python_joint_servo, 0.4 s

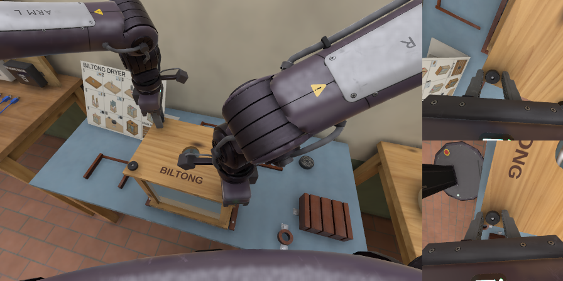R joints 138 19 -119 138 -49 22 -64, 290 -58 303, 0 0 -100, 100 -1 0, 33. L joints 116 23 -119 88 -72 24 63, 534 126 302, 0 0 -100, -100 -2 0, 33. Torso joints 758. Base. Head -4 54. Camera 129 -5 739, 58 -4 -81, -7 -100 0
right.servo_j([2.409, 0.325, -2.085, 2.409, -0.857, 0.384, -1.117])
right.gripper.move(0.033)
left.servo_j([2.021, 0.407, -2.079, 1.540, -1.263, 0.415, 1.108])
left.gripper.move(0.033)
torso.move(0.758)
base.move(0.000, 0.000, 0.000)
head.move(-0.068, 0.942)

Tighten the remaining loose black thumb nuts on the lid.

right.servo_j([2.473, 0.289, -2.142, 2.411, -0.772, 0.400, -1.944])
left.servo_j([2.008, 0.408, -2.065, 1.532, -1.276, 0.406, 1.940])
torso.move(0.759)
